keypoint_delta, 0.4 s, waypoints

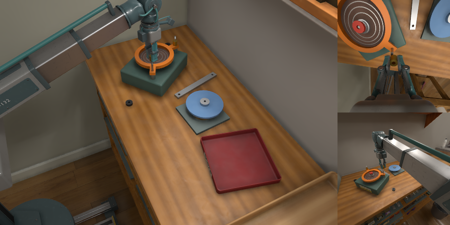R -73 720 938, 0 100 0, 63 0 -78, 18. Base. Camera 916, -1 75 66, 100 1 0

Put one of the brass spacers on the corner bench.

R531597400510500485488500513 B500500500
